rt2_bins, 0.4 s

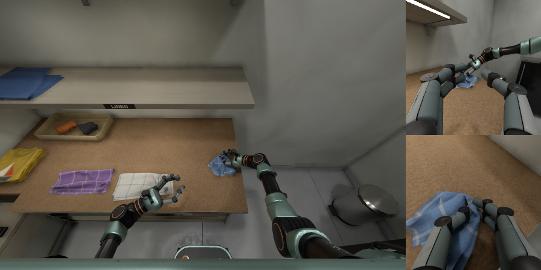R 602 -116 836, 51 64 -58, 85 -49 21, 0, tips 0 -4 146, 12 6 147, -12 7 148. L 385 102 975, 52 -85 10, -85 -53 0, 28, tips 0 23 145, 12 -22 146, -12 -22 146. Base. Head 0 50. Camera 129 0 1593, 64 0 -77, 0 -100 0

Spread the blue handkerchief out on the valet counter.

0 140 128 125 127 128 124 255 128 128 128 128 128 128 128 128 128 128 128 128 128 128 128 198 128 128 128 128 128 128 128 128 128 128 128 128 128 128
